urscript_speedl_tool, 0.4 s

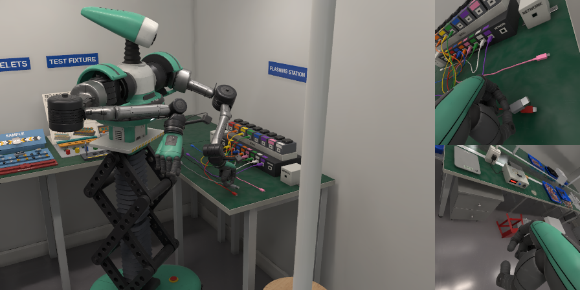R -128 512 1183, 0 100 0, -12 0 -99, 8, tips 18 30 107, 18 64 108, 6 44 74, -10 40 66, -21 39 60. L 48 732 1608, 2 100 1, -47 2 -88, 0, tips 17 -39 106, 19 -53 108, 6 -44 71, -10 -41 62, -21 -39 56. Base. Camera 763, 0 32 95, 100 0 0

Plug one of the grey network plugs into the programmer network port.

speedl(in_tool([0.000, 0.000, 0.000, 0.00, 0.00, 0.00]), a=5) # right
rq_move(233) # right
set_thumb([0.000, 0.000, 0.000]) # right
set_index([0.000, 0.000, 0.000]) # right
set_middle([0.000, 0.000, 0.000]) # right
set_ring([0.000, 0.000, 0.000]) # right
set_little([0.000, 0.000, 0.000]) # right
speedl(in_tool([0.033, -0.113, -0.007, 0.03, 0.02, -0.73]), a=5) # left
rq_move(255) # left
set_thumb([0.001, -0.005, -0.002]) # left
set_index([0.003, 0.009, -0.005]) # left
set_middle([0.000, 0.000, -0.003]) # left
set_ring([0.000, 0.000, 0.000]) # left
set_little([0.000, 0.000, 0.000]) # left
set_base([0.000, 0.000, 0.000])
